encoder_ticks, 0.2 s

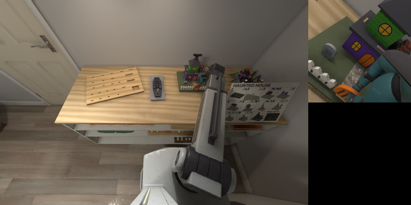R joints 22 87 92 14 -63 -29, 655 -192 91, -16 1 -99, 99 5 -16, 0, tips 20 37 123, 20 54 121, 5 29 74, -8 26 70, -18 29 63. Torso joints 613. Base. Head 0 57. Camera 24 170 800, 54 0 -84, 0 -100 0
2300,3041,92,2208,1334,1723,0,20,37,123,20,54,121,5,29,74,-8,26,70,-18,29,63,613,0,0,2048,2048,2700

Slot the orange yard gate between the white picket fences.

2298,3038,97,2207,1334,1722,0,22,47,120,20,45,118,5,29,74,-8,26,68,-16,29,65,613,0,0,2048,2048,2699
